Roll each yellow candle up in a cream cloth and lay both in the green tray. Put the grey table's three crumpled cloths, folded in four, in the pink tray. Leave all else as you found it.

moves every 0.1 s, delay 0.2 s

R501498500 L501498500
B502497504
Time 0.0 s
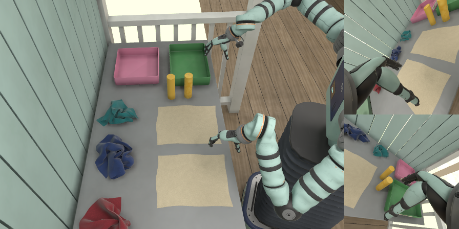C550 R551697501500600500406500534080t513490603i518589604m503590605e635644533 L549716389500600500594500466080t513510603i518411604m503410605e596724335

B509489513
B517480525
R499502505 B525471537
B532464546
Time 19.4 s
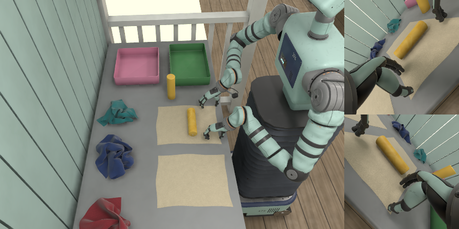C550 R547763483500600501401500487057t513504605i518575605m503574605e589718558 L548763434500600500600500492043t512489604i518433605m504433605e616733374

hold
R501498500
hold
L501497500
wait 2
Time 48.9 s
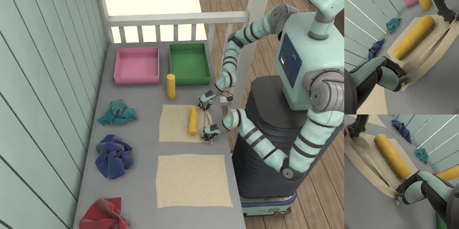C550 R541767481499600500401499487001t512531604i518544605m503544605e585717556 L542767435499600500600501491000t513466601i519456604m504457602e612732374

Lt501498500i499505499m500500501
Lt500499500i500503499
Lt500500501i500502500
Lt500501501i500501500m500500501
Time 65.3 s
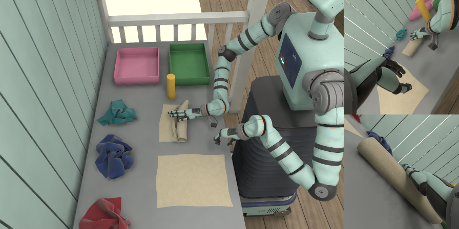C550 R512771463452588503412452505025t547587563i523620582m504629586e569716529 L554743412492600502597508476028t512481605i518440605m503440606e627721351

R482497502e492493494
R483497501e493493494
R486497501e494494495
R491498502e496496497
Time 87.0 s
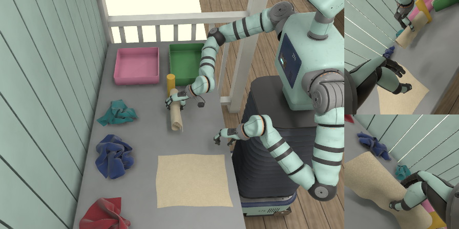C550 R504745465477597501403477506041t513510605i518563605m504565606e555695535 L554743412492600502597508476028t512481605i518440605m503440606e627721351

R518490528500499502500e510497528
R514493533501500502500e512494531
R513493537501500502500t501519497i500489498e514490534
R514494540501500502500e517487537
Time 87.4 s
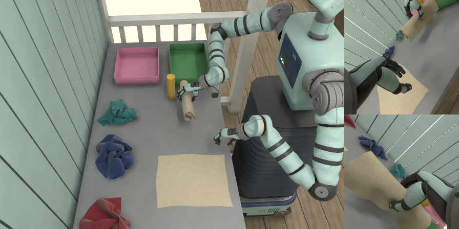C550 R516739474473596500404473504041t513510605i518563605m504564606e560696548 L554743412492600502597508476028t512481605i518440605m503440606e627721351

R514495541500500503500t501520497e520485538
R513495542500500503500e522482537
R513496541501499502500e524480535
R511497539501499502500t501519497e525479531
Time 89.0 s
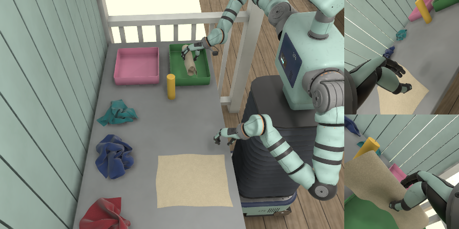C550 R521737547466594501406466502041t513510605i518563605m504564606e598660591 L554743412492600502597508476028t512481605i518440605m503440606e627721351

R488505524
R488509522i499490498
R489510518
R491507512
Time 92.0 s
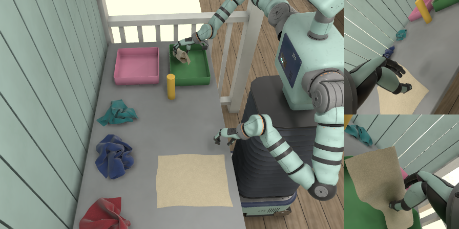C550 R510743566466594501406466502040t514510605i517563605m504563606e597662591 L554743412492600502597508476028t512481605i518440605m503440606e627721351

hold
hold
hold
hold
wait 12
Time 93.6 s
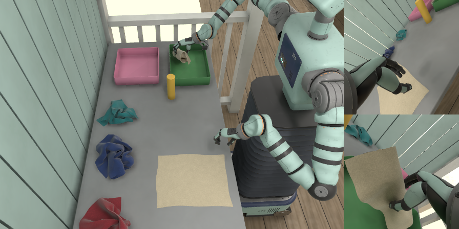C550 R510743566466594501406466502040t514510605i517563605m504563606e597662591 L554743412492600502597508476028t512481605i518440605m503440606e627721351

hold
hold
hold
hold
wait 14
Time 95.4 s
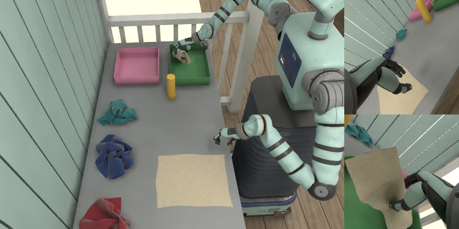C550 R510743566466594501406466502040t514510605i517563605m504563606e597662591 L554743412492600502597508476028t512481605i518440605m503440606e627721351

hold
hold
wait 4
Rt500519497
hold
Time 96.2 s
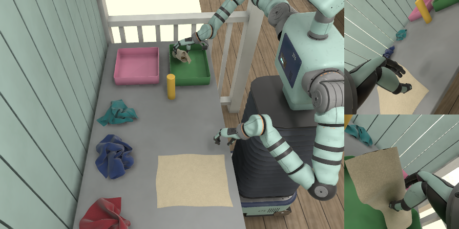C550 R510743566466594501406466502040t514510605i517563605m504563606e597662591 L554743412492600502597508476028t512481605i518440605m503440606e627721351

hold
hold
hold
hold
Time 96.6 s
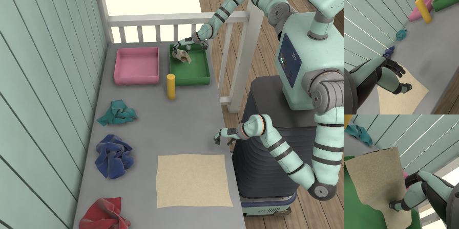C550 R510743566466594501406466502040t514510605i517563605m504564606e597662591 L554743412492600502597508476028t512481605i518440605m503440606e627721351

hold
Rt500518497
hold
hold
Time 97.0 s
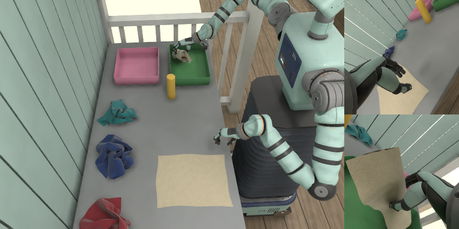C550 R510743566466594501406466502040t514510605i517563605m504564606e597662591 L554743412492600502597508476028t512481605i518440605m503440606e627721351

hold
hold
hold
hold
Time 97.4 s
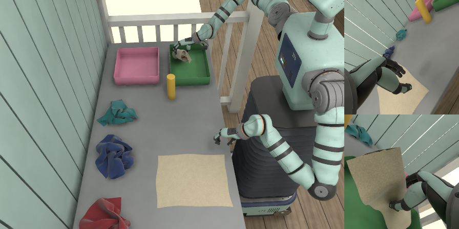C550 R510743566466594501406466502040t514510605i517563605m504564606e597662591 L554743412492600502597508476028t512481605i518440605m503440606e627721351

hold
hold
hold
hold
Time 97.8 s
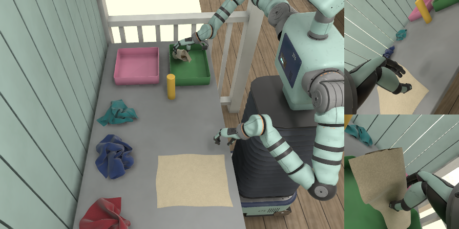C550 R510743566466594501406466502040t514510605i517562605m504564606e597662591 L554743412492600502597508476028t512481605i518440605m503440606e627721351

hold
Rm500494498
hold
hold
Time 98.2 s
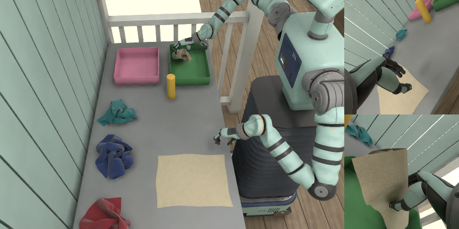C550 R510743566466594501406466502040t514510604i517562605m504564606e597662591 L554743412492600502597508476028t512481605i518440605m503440606e627721351

hold
hold
hold
R500498498503502500500
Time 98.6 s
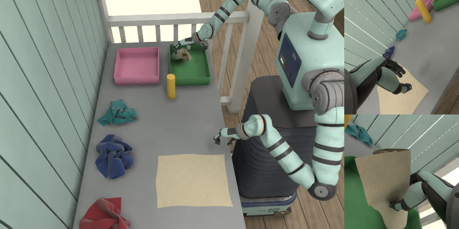C550 R510743566466594501406466502040t514511604i517562605m504564606e597662591 L554743412492600502597508476028t512481605i518440605m503440606e627721351

R499500498507504498500
R499502498510506497500
R499503497513508496500
R499505497514508495500e479506491
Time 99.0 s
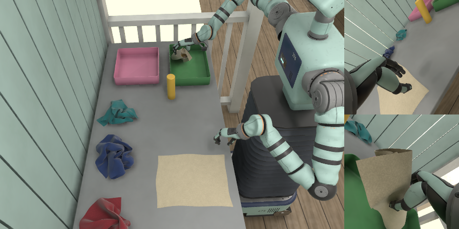C550 R510744566468594509405468504040t514511604i517562605m504564606e594663590 L554743412492600502597508476028t512481605i518440605m503440606e627721351

R500506497514508495500e480508491
R500507497512507495500
R501508498510506496500
R501509499507504497500
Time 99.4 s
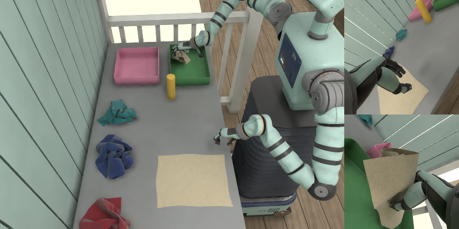C550 R509747566476593529404472509040t514511604i517562605m504564606e588665587 L554743412492600502597508476028t512481605i518440605m503440606e627721351

R501511499504503497500
R502512498503503497500
R502511498503502497500
R502509499
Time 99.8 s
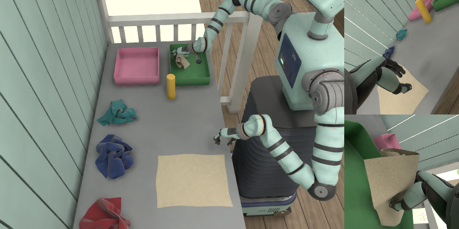C550 R509753566484590541404477513040t514511604i517562605m504564605e582672583 L554743412492600502597508476028t512481605i518440605m503440606e627721351

R502508499501501499500
R503507500
R505506500
R505505499
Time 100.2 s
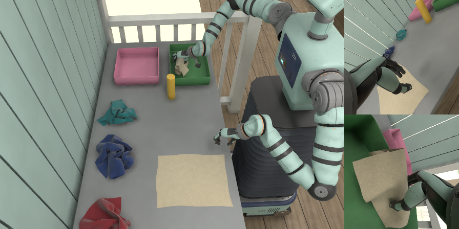C550 R510758565488589543403480515040t513511604i517562605m504564605e581675582 L554743412492600502597508476028t512481605i518440605m503440606e627721351

R506504499t500518497
R506504500
R506503500i500490498
R506501499
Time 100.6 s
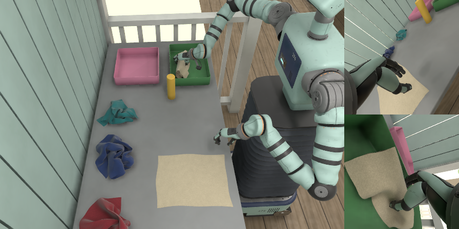C550 R512761565488589543403479515040t513511604i517562605m504564605e582677582 L554743412492600502597508476028t512481605i518440605m503440606e627721351

R505500499
R503499500
hold
hold
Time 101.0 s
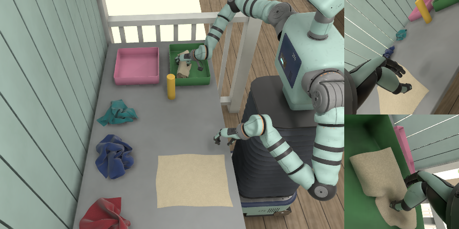C550 R514762565488589543403479515040t512511604i518562605m504564605e582678582 L554743412492600502597508476028t512481605i518440605m503440606e627721351

hold
hold
hold
hold
hold
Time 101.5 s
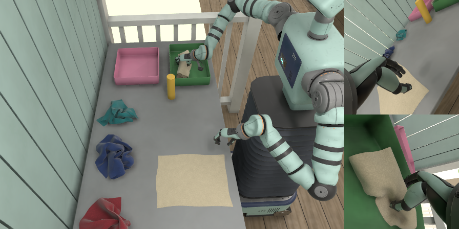C550 R514762566488589543403479515040t512511604i518562605m504564605e582678582 L554743412492600502597508476028t512481605i518440605m503440606e627721351

hold
hold
hold
hold
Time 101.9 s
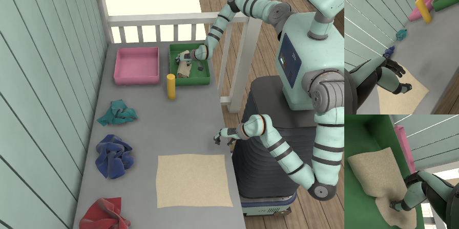C550 R514762566488589543403479515040t512511604i518562605m504565605e582678582 L554743412492600502597508476028t512481605i518440605m503440606e627721351

Rm500493498
hold
Rt501519497
Ri500489498m500492498
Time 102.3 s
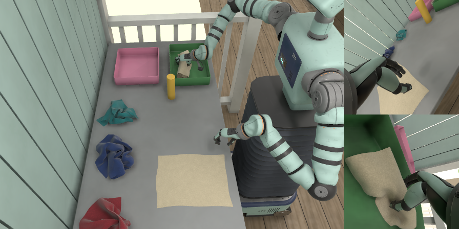C550 R514762566488589543403479515040t513511604i518562605m504565605e582678582 L554743412492600502597508476028t512481605i518440605m503440606e627721351

Rt501520497
hold
hold
R503497499498499500500
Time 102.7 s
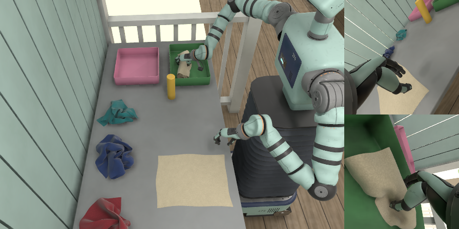C550 R514762566488589543403479515040t513511604i518562605m504565605e582678582 L554743412492600502597508476028t512481605i518440605m503440606e627721351

R506497500497498499500t501519497
R509497501496497499500
R511498500494496498500e506489505
R511498501494496498500i499490498
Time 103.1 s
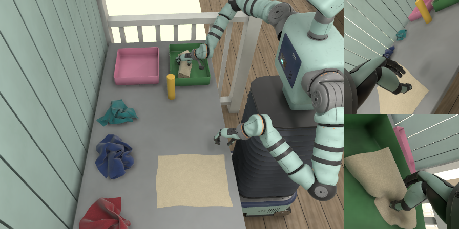C550 R516762566487591539403481513040t513511605i518562605m504565605e584676584 L554743412492600502597508476028t512481605i518440605m503440606e627721351

R512497500495497498500t501518497m500493499
R513498500495497498500
R513498501495497498500
R513498500495497498500
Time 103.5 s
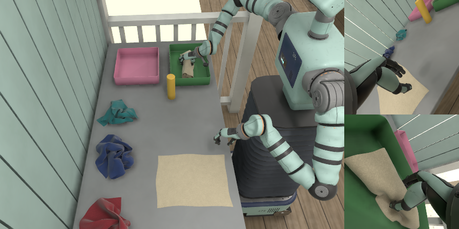C550 R521762566488594531402485509040t513511605i518562605m503564605e588671586 L554743412492600502597508476028t512481605i518440605m503440606e627721351

R513497500495497498500
R513497500495497498500t501517498
R513498500495497498500i500491498
R512498501495498498500
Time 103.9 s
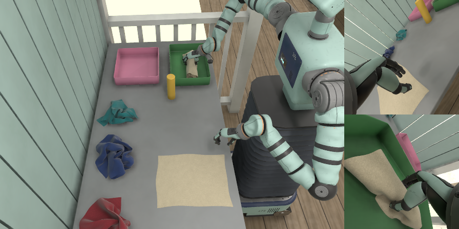C550 R527762566490597523401489505040t513510605i518562605m503564605e592668589 L554743412492600502597508476028t512481605i518440605m503440606e627721351

R511499500496498498500
R509499500t501519497i499490498
R508499500t501520497
R506499500
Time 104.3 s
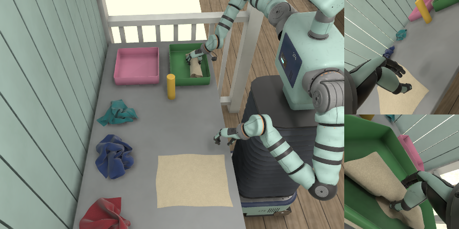C550 R531762566492598518400491503040t513510605i518562605m503563605e596666590 L554743412492600502597508476028t512481605i518440605m503440606e627721351

R504499500i500490498
Rt501519497
R502499499
hold
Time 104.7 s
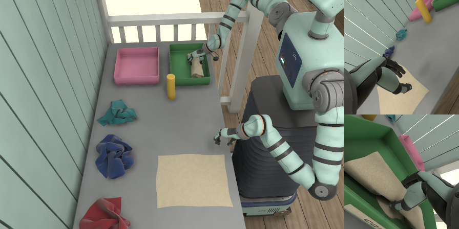C550 R533762566492598518400491503040t513510605i517562605m503563605e596665590 L554743412492600502597508476028t512481605i518440605m503440606e627721351

Rt501518497
hold
hold
hold
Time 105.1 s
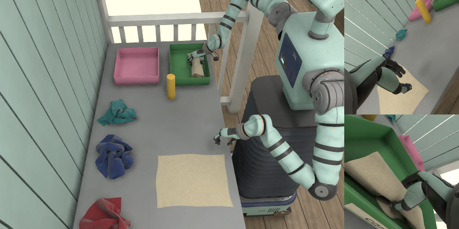C550 R533762566492598518400491503040t512510605i518562605m503563605e597665590 L554743412492600502597508476028t512481605i518440605m503440606e627721351

hold
hold
hold
hold
hold
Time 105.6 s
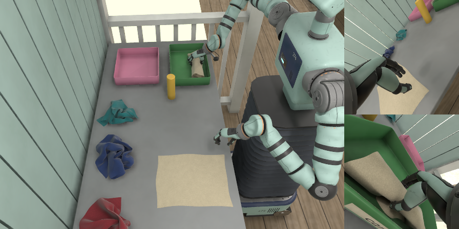C550 R533762566492598518400491503040t512510604i518562605m503563605e596665590 L554743412492600502597508476028t512481605i518440605m503440606e627721351

hold
hold
hold
hold
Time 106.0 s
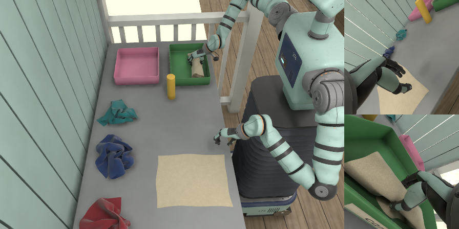C550 R533762566492598518400491503040t512510604i518562605m503563605e596665590 L554743412492600502597508476028t512481605i518440605m503440606e627721351

hold
Rt502519497
hold
R500499500t502518498i500491499m500495499
Rt501511499i500497499m500500499
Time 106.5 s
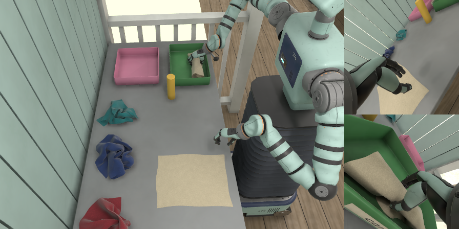C550 R533762566492598518400491503040t512510604i518562605m503563605e596665590 L554743412492600502597508476028t512481605i518440605m503440606e627721351

Rt501500500i500507500m500508500
Rt500494500i500512500m500511500
Rt500493500i500511500m500510500
hold
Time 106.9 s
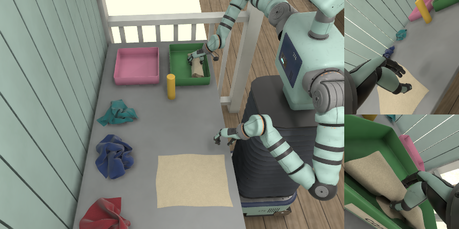C550 R533763566492598518400491503043t513511604i518566605m503567605e596666590 L554743412492600502597508476028t512481605i518440605m503440606e627721351

Ri500502500m500502500
hold
hold
hold
